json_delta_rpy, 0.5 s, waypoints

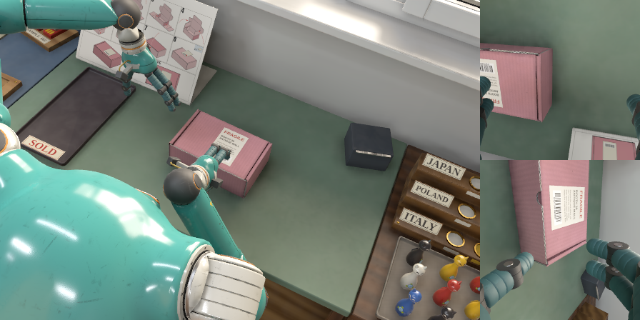R 418 -51 924, 78 3 -62, 62 1 78, 51, tips 0 -35 146, 12 33 147, -12 33 146. L 506 191 960, 2 -24 -97, 4 97 -24, 126, tips 0 75 145, 12 -74 146, -12 -74 146. Base. Camera -273 -330 1861, 61 20 -77, 44 -89 11

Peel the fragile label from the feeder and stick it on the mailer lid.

{"right": {"position": {"x": 0.0, "y": 0.0, "z": -0.2}, "grip": 0.41, "thumb": {"thumb_x": 0.0, "thumb_y": -0.4, "thumb_z": -0.1}, "index": {"index_x": 0.0, "index_y": 0.5, "index_z": -0.1}, "middle": {"middle_x": 0.0, "middle_y": 0.5, "middle_z": -0.1}}, "left": {"position": {"x": 0.7, "y": 24.5, "z": -0.8}, "rotation": {"roll": 0.1, "pitch": 0.1, "yaw": 0.0}, "thumb": {"thumb_x": 0.0, "thumb_y": 0.9, "thumb_z": 0.2}, "index": {"index_x": 0.0, "index_y": -0.1, "index_z": -0.1}, "middle": {"middle_x": 0.0, "middle_y": 0.4, "middle_z": 0.5}}, "base": {"forward": 0.0, "left": -0.1, "turn_left": 0.0}}
